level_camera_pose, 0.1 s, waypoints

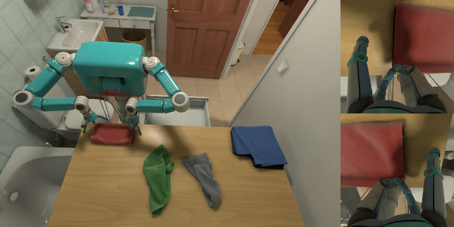R -467 997 572, 10 99 -12, -63 16 76, 0, tips 0 1 120, 83 0 119, 0 15 121, -77 0 121. L -214 997 565, -11 99 -12, -67 -16 -72, 0, tips 0 -1 120, 78 0 121, 0 -15 120, -78 0 121. Base. Camera 1881, 4 82 57, 100 -4 0
R383749393510599488437516576000t500500500i500500500m500500500r500500500 L447749391489599488433484428000t500500500i500500500m500500500r500500500 B500500500

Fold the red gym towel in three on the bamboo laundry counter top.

R383750393510599488437516576039t500470503i511500492m500511502r481500488 L447750392489599488433484428040t500530503i518500488m500488503r485500491
